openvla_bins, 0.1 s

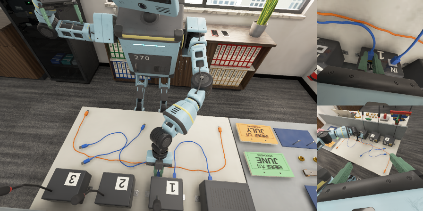R -389 -349 619, 37 93 6, -86 36 -37, 110. L -2 320 689, -5 90 42, 100 7 -2, 15. Base. Camera 789, 3 -64 -77

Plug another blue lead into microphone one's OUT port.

128 128 128 128 128 128 255 128 126 129 128 128 128 0 128 128 128
